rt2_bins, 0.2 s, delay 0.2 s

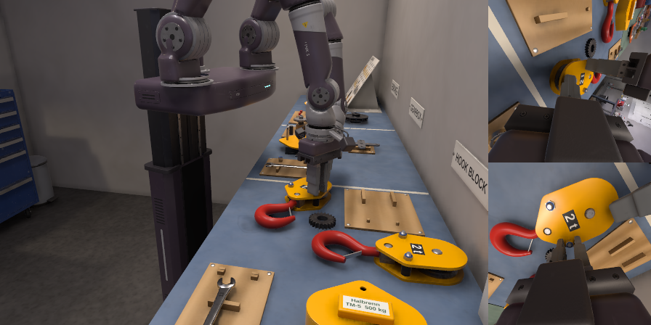R 388 -133 953, 0 0 -100, 37 93 0, 20. L 372 -37 953, 15 -76 -63, -19 -65 74, 0. Base. Camera 636 -892 1301, -48 81 -34, 86 50 -2

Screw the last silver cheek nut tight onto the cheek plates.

0 128 128 128 128 128 128 255 128 128 128 128 128 128 255 128 128 128
